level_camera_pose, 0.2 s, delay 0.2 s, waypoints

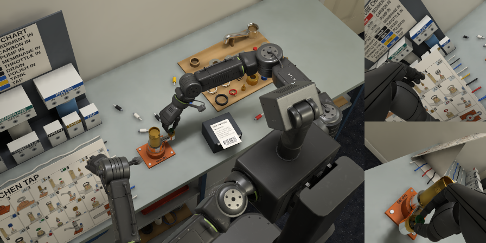R -34 1490 951, 0 100 0, -79 0 -61, 5, tips 13 27 104, 13 52 106, 5 37 57, -8 35 51, -18 34 46. L -227 1296 665, 0 100 0, 65 0 -76, 81, tips 13 10 103, 18 -89 104, 3 -90 105, -11 -90 102, -24 -88 86. Base. Camera 1597, 0 83 55, 100 -1 0
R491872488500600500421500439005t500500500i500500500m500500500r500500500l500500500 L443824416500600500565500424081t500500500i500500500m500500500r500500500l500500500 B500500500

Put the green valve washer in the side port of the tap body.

R491874488500600500421500439000t500505499i501494498 B500501500
